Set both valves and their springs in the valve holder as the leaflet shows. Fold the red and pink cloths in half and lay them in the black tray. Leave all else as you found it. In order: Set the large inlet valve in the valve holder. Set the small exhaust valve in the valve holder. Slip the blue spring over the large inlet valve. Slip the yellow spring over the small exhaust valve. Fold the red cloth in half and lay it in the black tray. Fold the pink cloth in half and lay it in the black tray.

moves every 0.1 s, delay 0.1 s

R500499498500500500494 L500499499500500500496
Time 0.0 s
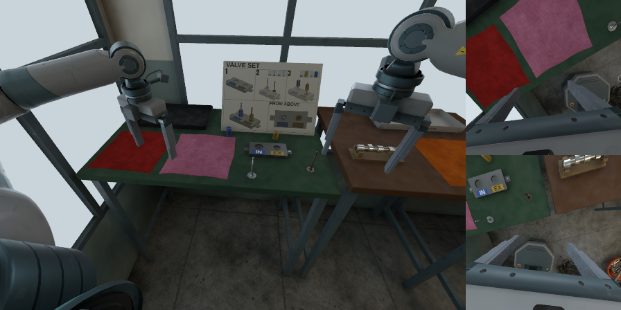C541 R574586341500600500588500452128e628530276 L440604374500600500588500452128e368549330 E528541

R502501494500501500500 L505499500500501500500
R504503488500503500477 L513498504500503500485
R508507475500507500500 L529498509500506500500
R512511461500511500482 L545497516500509500488
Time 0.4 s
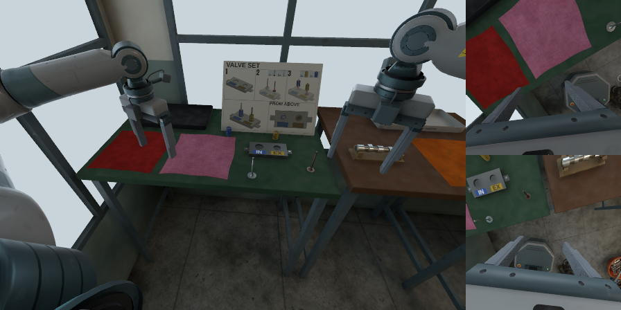C541 R575586340500600500587500450105e629530276 L442604375500600500587500451113e369549331 E528541

R516515449500515500500 L558497521500511500500
R518518443500517500482 L565497524501513500489
R518519439500518501500 L567497524501514500500e558485543
R518519438500518501483 L568497525501514500488e560486540
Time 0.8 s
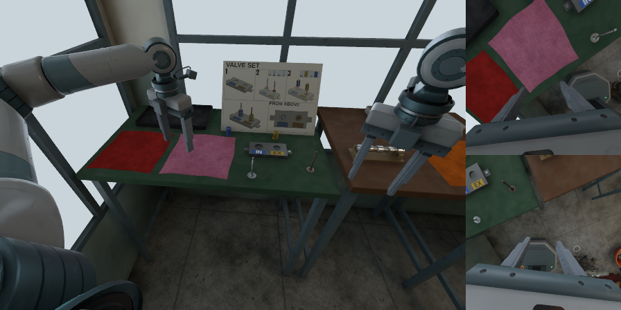C541 R579591327500600500579500439069e638532266 L457604381500600499581500442090e381545343 E528541

R518518438500518501500 L567497525501514500500e561486536
R518519438499518500488 L568497525501513499488e564487533
R517518442499517500500 L568498525501513499500e565492530
R515516448499516500496 L568497525501514499489e567494527
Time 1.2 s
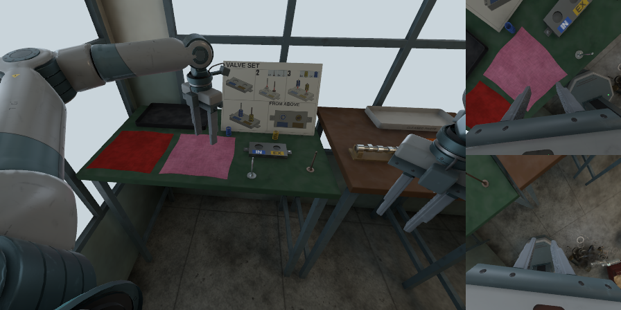C541 R585598306500600501564501423040e648535251 L480603390500600499570500429066e400540355 E528541

R512512459499512500500 L568497525501514500500e570496524
R508508471499509500500 L568497525501514500492e573496521
R505505482 L564497524501513500500
R502502490 L558498522501512499497
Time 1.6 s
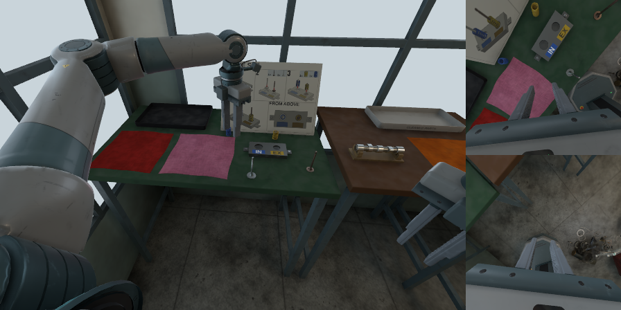C541 R588602293500600500553500415036e653538239 L502602398499600499559500419047e422538363 E528541

L546498518501510499500
L533498513501507499500
L520498507
hold
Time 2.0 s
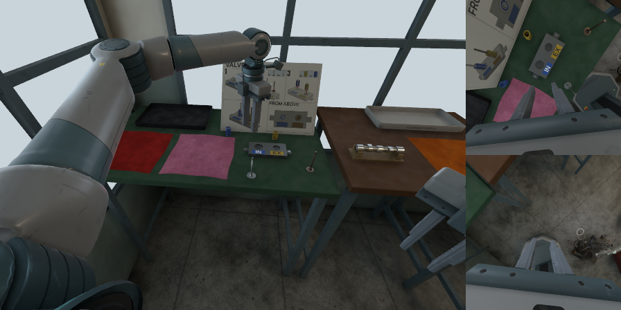C541 R589602291500600500552500415036e654538237 L516602404500600499550500413044e439538366 E528541

hold
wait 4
L499498499
R499498499
hold
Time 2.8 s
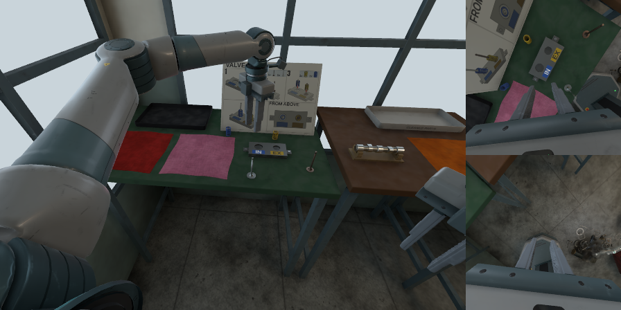C541 R589602292500600500552500415036e654538238 L518602405500600500549500413044e442538366 E528541

hold
R500499499
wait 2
B501499503
B503498510
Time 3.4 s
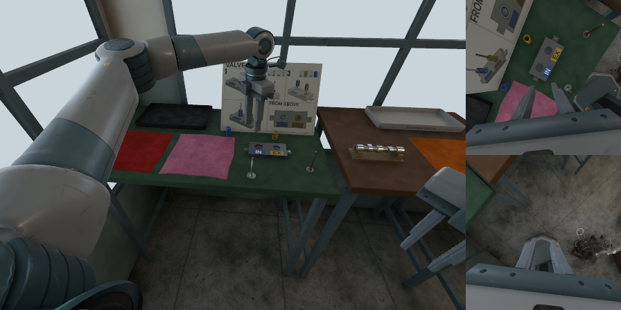C541 R589602292500600500552500415036e654538237 L518602405500600500549500413044e442538366 E528541

B507496521
B510495532
B514493542
B517491551
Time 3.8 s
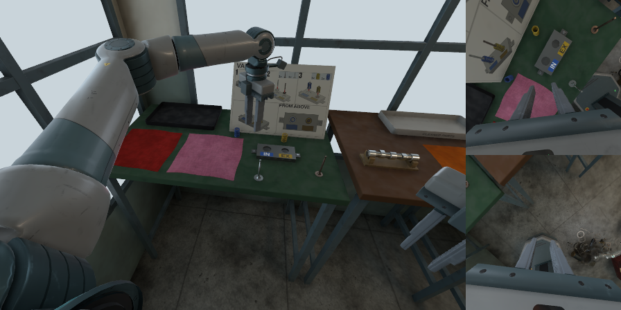C541 R589602292500600500552500415036e654538238 L518602405500600500549500413044e442538367 E528541

B520489560
B522489568
B526488575
B527486579
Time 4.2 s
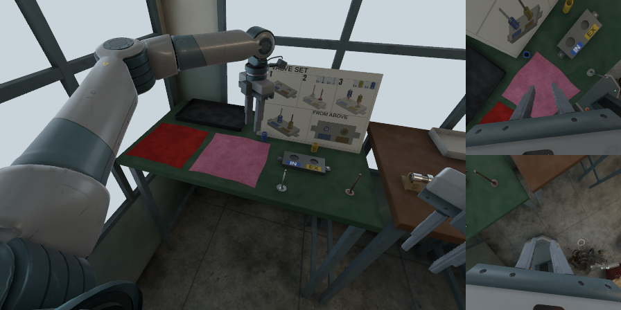C542 R589602290500600499552499415036e654538229 L518603403500600500549500413044e445538364 E528541

B526485581
B526486583
B528487584
B528488584
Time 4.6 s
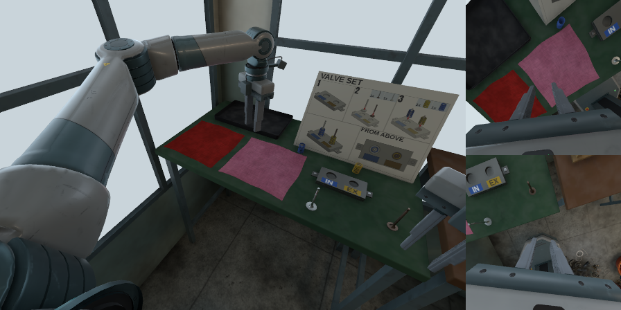C541 R589602292500600500552500415036e652538232 L518602405500600500549500413044e444538367 E528541

B527488582
B525487578
B524487572
B521489566
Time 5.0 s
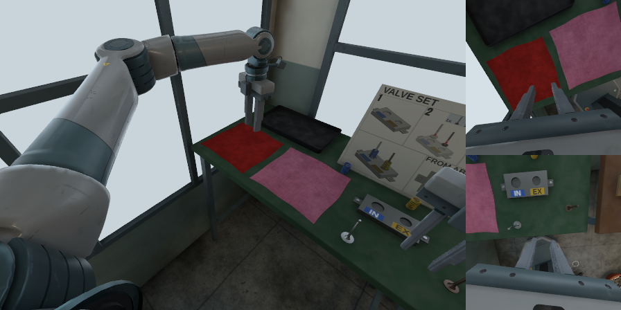C541 R589602291500600500552500415036e654538237 L518602404500600500549500413044e441538366 E528541

L500499499 B519490558
B516491550
B513493541
B510495531
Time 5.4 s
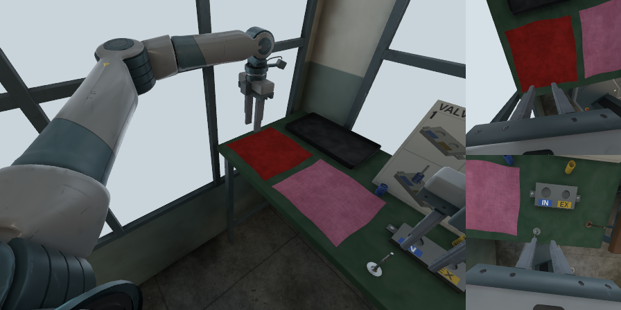C541 R589602291500600500552500415036e653538234 L518602404500600500549500413044e443538366 E528541

B507497520
hold
hold
hold
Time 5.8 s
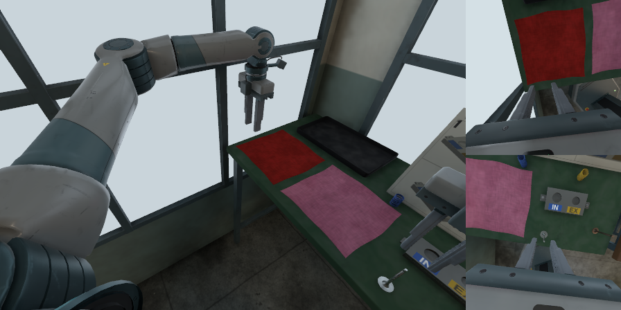C541 R589602291500600500552500415036e654538237 L518602404500600500549500413044e441538366 E528541

hold
hold
hold
E493500
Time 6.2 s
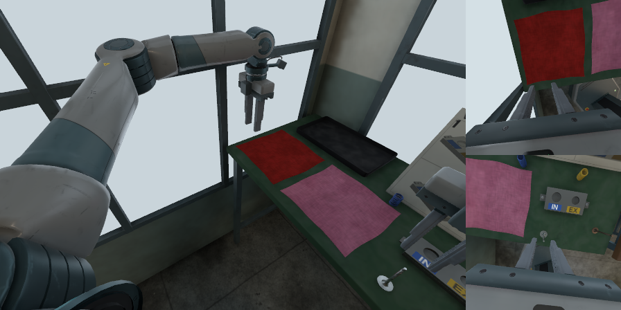C541 R589602292500600500552500415036e654538237 L518602405500600500549500413044e442538366 E528541

E471500
E438500
E405500
E383500
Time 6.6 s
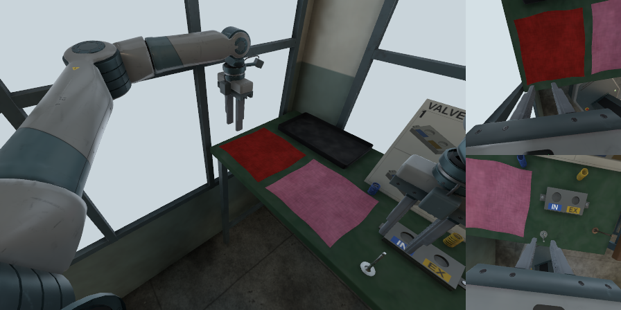C541 R579602303500600500564500423036e651538259 L493602405500600500561500421044e423538357 E520541

E378500
E392500
E423500
hold
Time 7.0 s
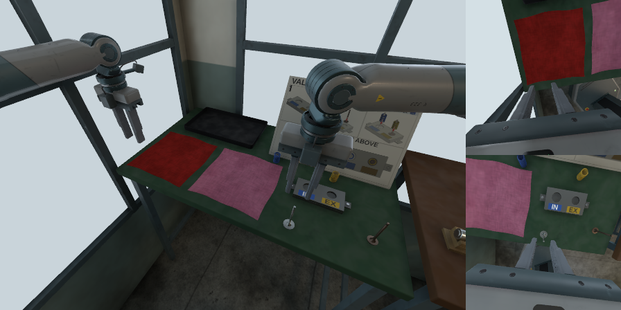C541 R540602330500600500590500457036e624538319 L420602387500600500588500453044e376538313 E496541

hold
hold
hold
hold
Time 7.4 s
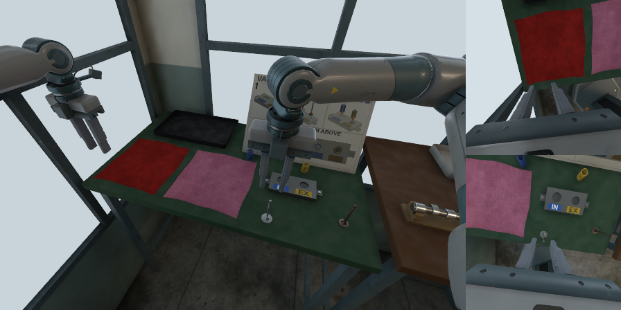C541 R525602335500600500596500470036e609538337 L397602373500600500594500467044e365538294 E487541

hold
R500500498
R500506496
R501514493
R501528491
R501538491
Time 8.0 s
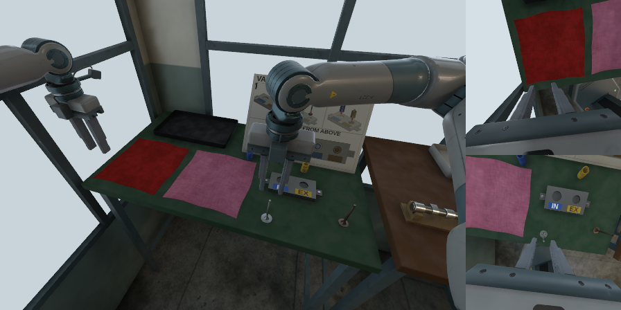C541 R525605334500600500596500470036e609539337 L397602373500600500594500467044e365538294 E487541

R501544493
R501543496
R500534497e501519502
R500524498e499514502
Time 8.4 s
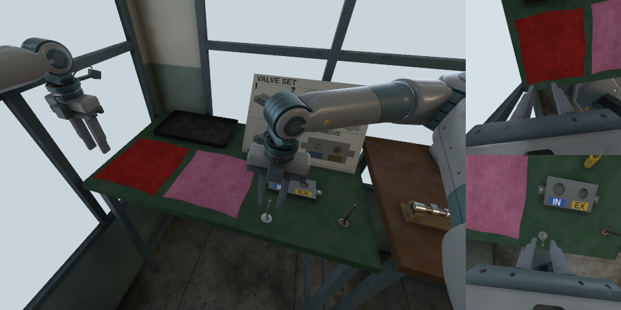C541 R525618332501600500596499471036e609547339 L397602373500600500594500467044e365538293 E487541

R500513499e499507501
hold
hold
R500500499500500501464
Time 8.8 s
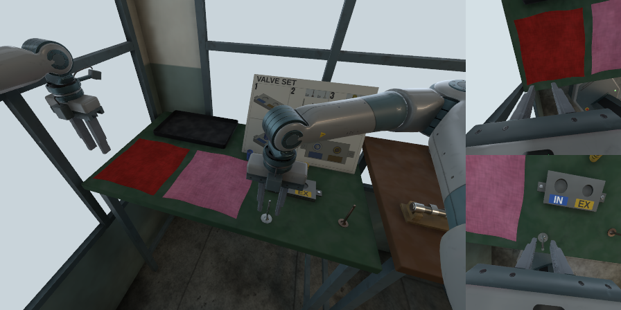C541 R525623332500600500596500471036e609550339 L397602373500600500594500467044e365538294 E487541

R500499499
hold
hold
R500498499
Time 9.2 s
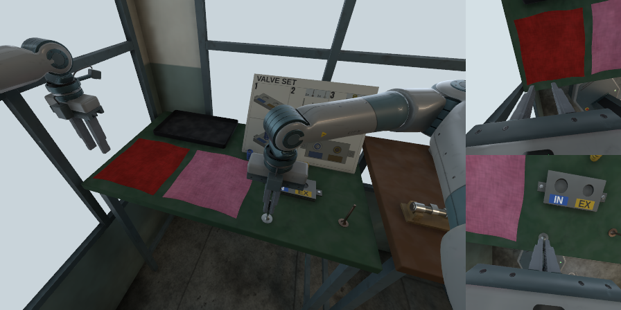C541 R525623332500600500596500471005e610550339 L397602373500600500594500467044e365538293 E487541

R500492500
R502484503
R507476514
R514473527
R521476541
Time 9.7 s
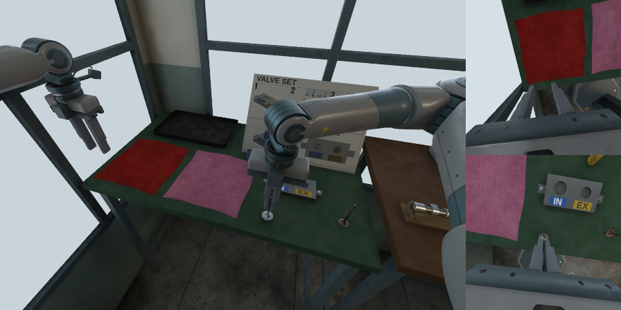C541 R525620333500600500596500471005e610548338 L397602373500600500594500467044e365538293 E487541

R525481550
R527488555e516496489
R528493556501500499500e514499491
R526496551
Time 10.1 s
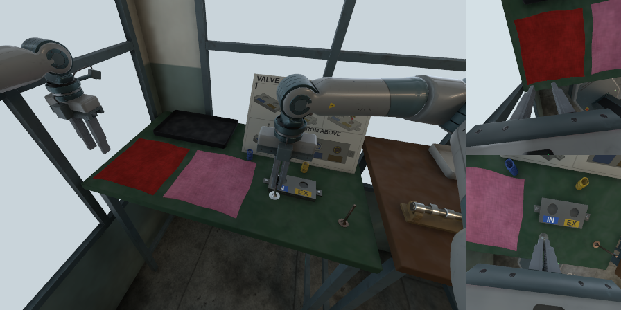C541 R532613347499600499596500471005e617546334 L397602373500600500594500467044e365538293 E487541

R523497544
R517498533
R511499523
R506499512
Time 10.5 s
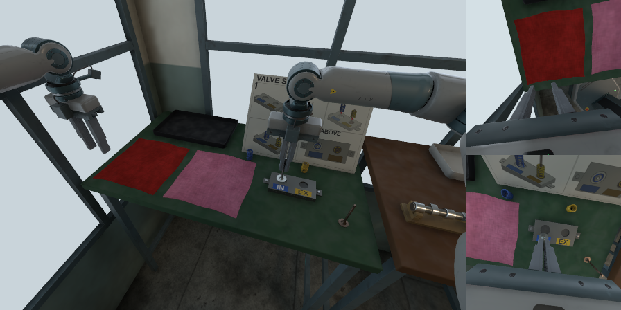C541 R540612363500600499596500471005e619546332 L397602373500600500594500467044e365538293 E487541

hold
hold
hold
hold
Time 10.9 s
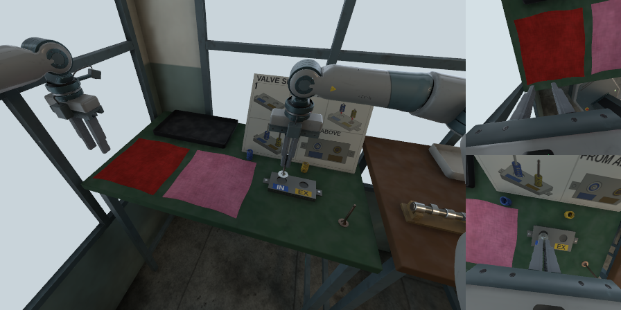C541 R542612366500600500596500471005e620547332 L397602373500600500594500467044e365538293 E487541

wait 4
R499504499
R500509499
R500517499
R500521499
R500520499
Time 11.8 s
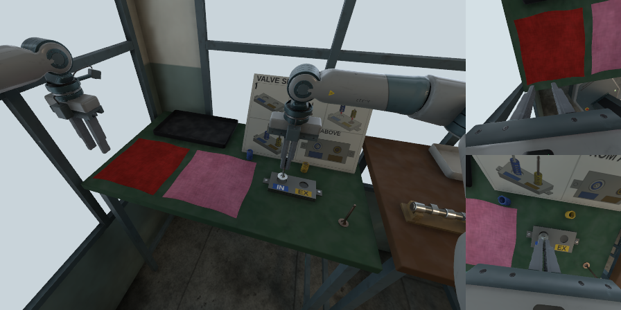C541 R542616366500600500596500471005e620548332 L397602373500600500594500467044e365538293 E487541

R500515499
hold
hold
hold
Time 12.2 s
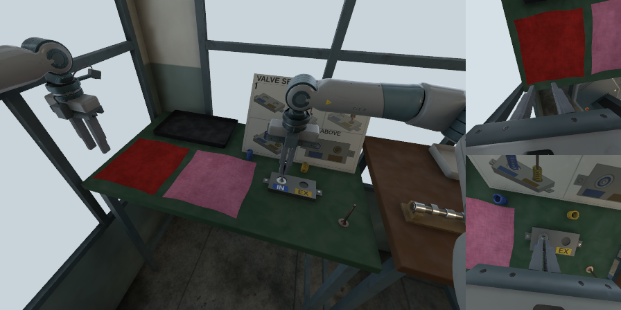C541 R542621366500600500596500471005e620551332 L397602373500600500594500467044e365538293 E487541

hold
R500500499500500500525
hold
hold
hold
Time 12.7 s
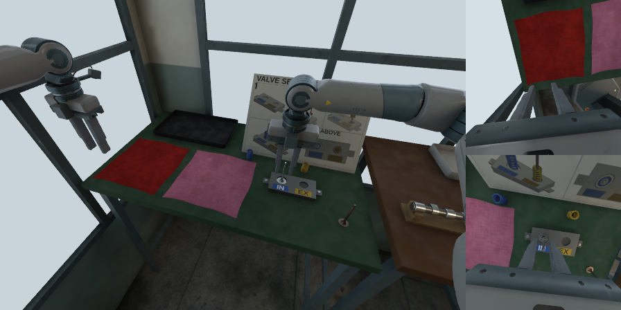C541 R542621366500600500596500471030e620551332 L397602373500600500594500467044e365538293 E487541

R500495499
R500487499
R501474498
R503460496e502480497
R512457487500501500505
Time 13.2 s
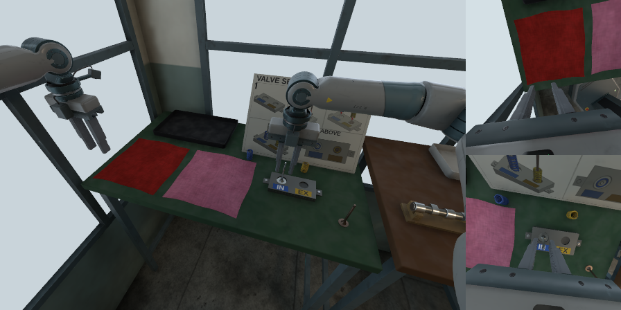C541 R542619366500600500596500471030e620550332 L397602373500600500594500467044e365538293 E487541

R525466474
R538481462500501500505
R546493455
R549499453
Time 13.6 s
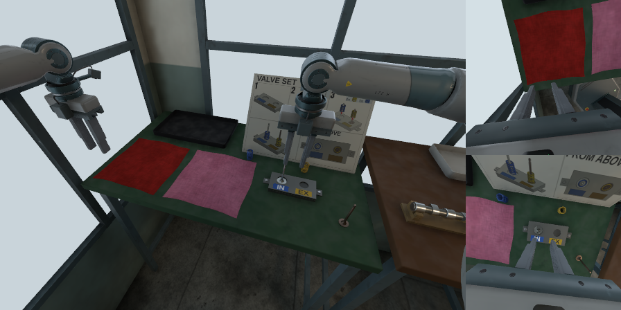C541 R548607360500600500595500470036e626545326 L397602373500600500594500467044e365538293 E487541

R549501452
R548501452
R547502452
R544502455
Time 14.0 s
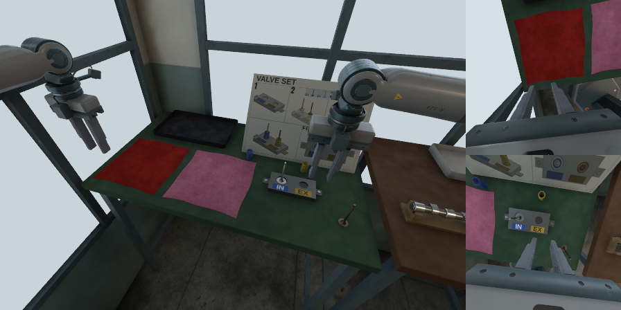C541 R563607345500600501595501470036e641547311 L397602373500600500594500467044e365538294 E487541

R540502460
R532501468
R523500476
R514500484
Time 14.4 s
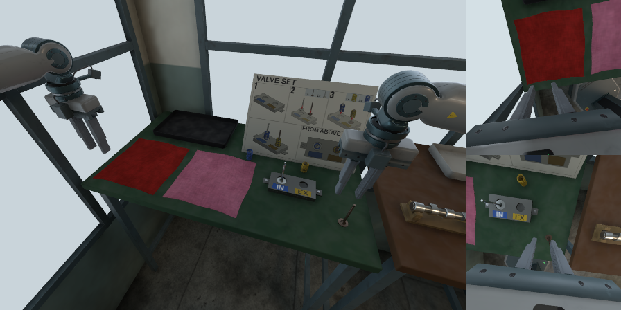C541 R576608332500600501595501470036e652551295 L397602373500600500594500467044e365538294 E487541

hold
hold
hold
hold
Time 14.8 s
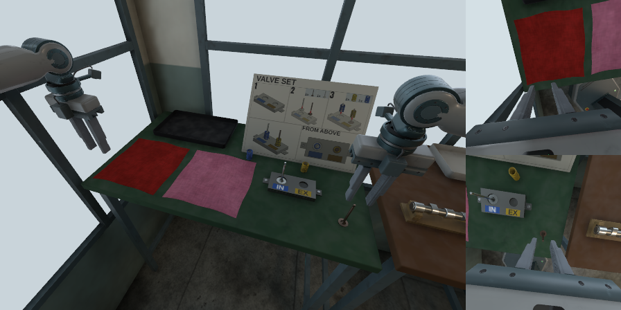C541 R580608329500600500595500470036e654552290 L397602373500600500594500467044e365538294 E487541

R500504499
R499510499
R499521499
R499529499
R499533499500499500500
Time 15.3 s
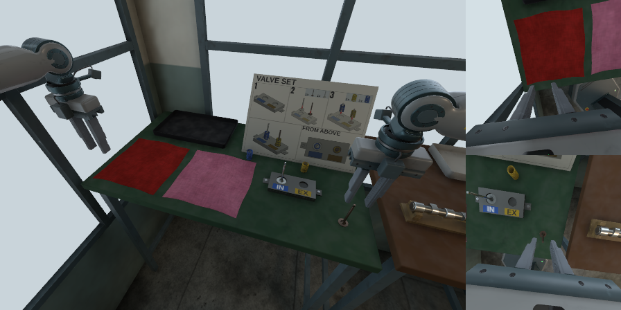C541 R580611329500600500595500470036e655553290 L397602373500600500594500467044e365538294 E487541

R499531499
R499524498e499502502 Le502500502
R499517498
R499509499
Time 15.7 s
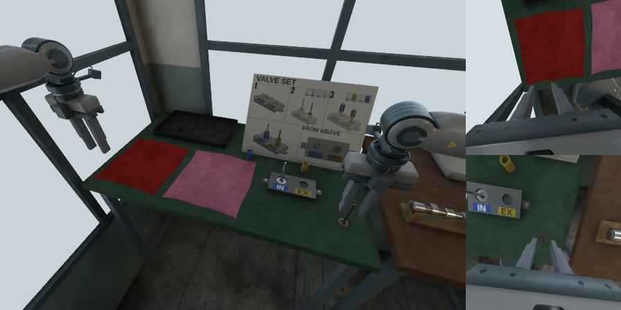C541 R580621329500600500595500470036e655555289 L397602373500600500594500467044e365538294 E487541

hold
hold
R499499499500500500464
hold
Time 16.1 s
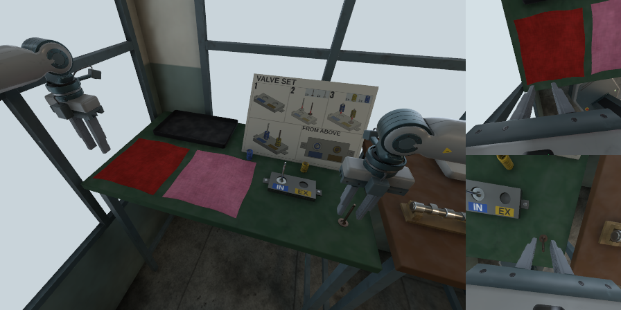C541 R579623329500600500596500470036e655555289 L397602373500600500594500467044e365538294 E487541

hold
hold
R500498499
R500492500
R498484502
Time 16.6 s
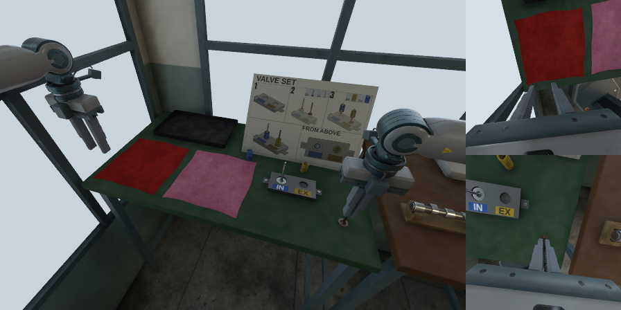C541 R579623329500600500596500470005e655555289 L397602373500600500594500467044e365538294 E487541

R491476513
R482472525
R473475539
R468480548
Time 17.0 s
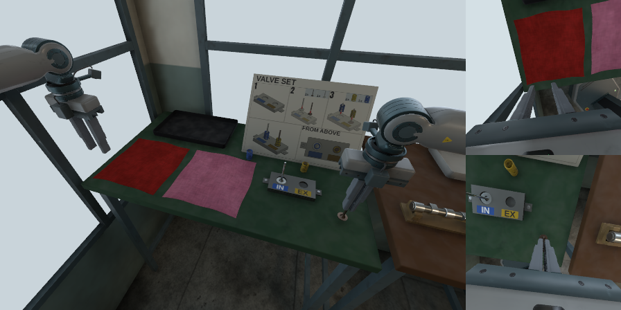C541 R577618332500600500596500470005e653553293 L397602373500600500594500467044e365538294 E487541

R465488552
R465493553e462489551
R468497548
R472498542
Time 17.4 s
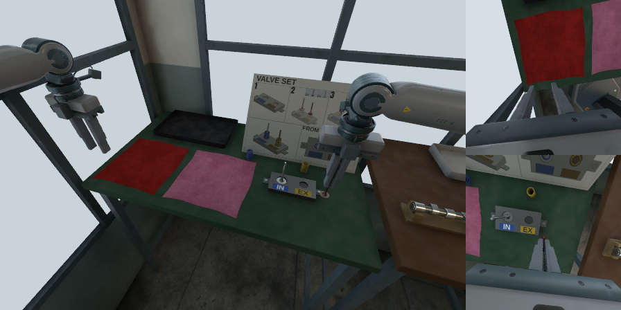C541 R567613348500600499596500470005e643550309 L397602373500600500594500467044e365538294 E487541

R479498531
R485499521
hold
R496499504
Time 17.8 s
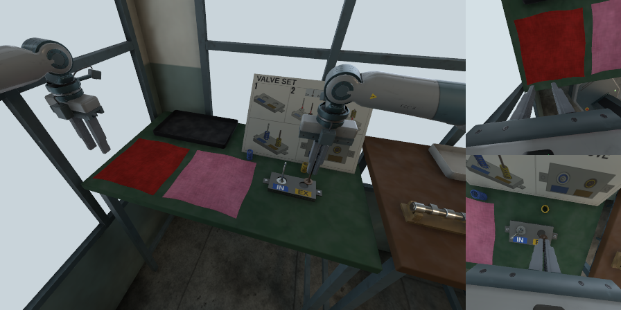C541 R560613359500600499596500470005e635548319 L397602373500600500594500467044e365538293 E487541

hold
hold
hold
R500504499
R499509500
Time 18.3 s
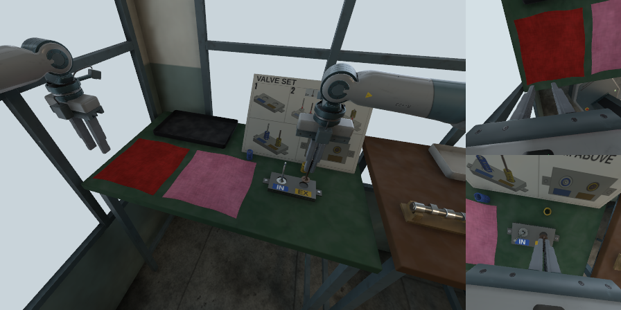C541 R559613361500600500596500470005e634548320 L397602373500600500594500467044e365538293 E487541

R500517500
R500521500
R500520499
R500515499
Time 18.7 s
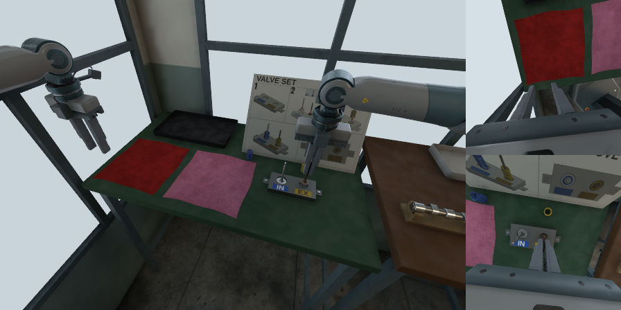C541 R559617361500600500596500470004e633550320 L397602373500600500594500467044e365538293 E487541

hold
R499503499
hold
R499500499
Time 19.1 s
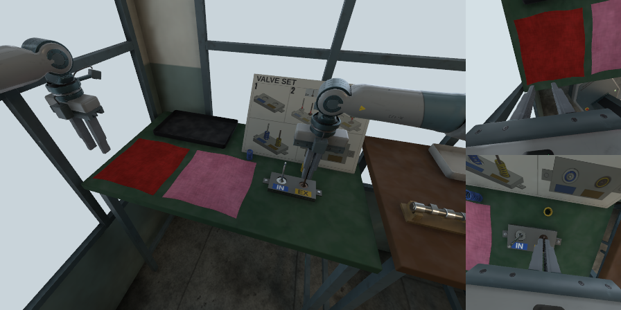C541 R559621361500600500596500470004e634552320 L397602373500600500594500467044e365538294 E487541

hold
hold
R500500499500500500525
hold
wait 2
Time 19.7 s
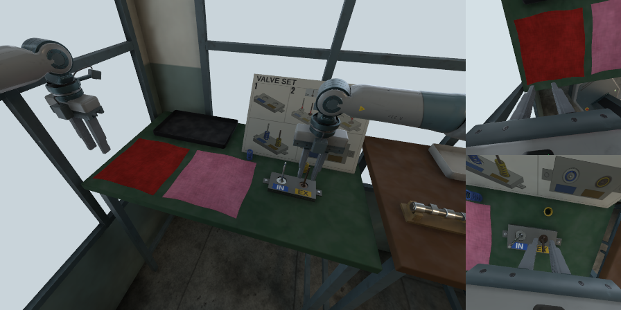C541 R559621361500600500596500470029e633552320 L397602373500600500594500467044e365538294 E487541

R500494498
R500486498
R498473500
R494458503501501500503
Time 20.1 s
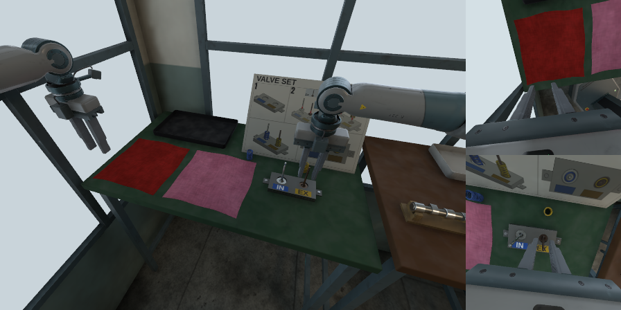C541 R559619361500600500596500470029e634551320 L397602373500600500594500467044e365538293 E487541

R484456512501501500510e482480515
R469465525e468481527
R457482536500500500507e454485537
R449494543
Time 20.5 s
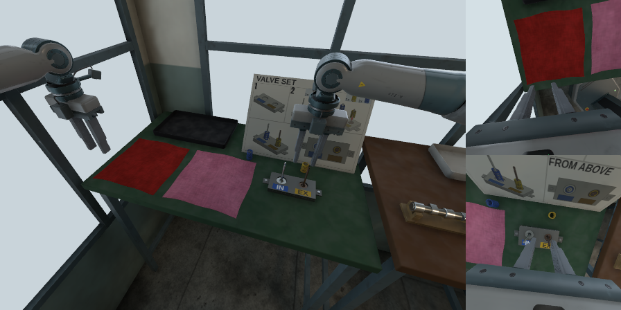C541 R553607366500600501595500470047e630546324 L397602373500600500594500467044e365538294 E487541

R446502545500500500503
R446508544
R447515543
R449521542
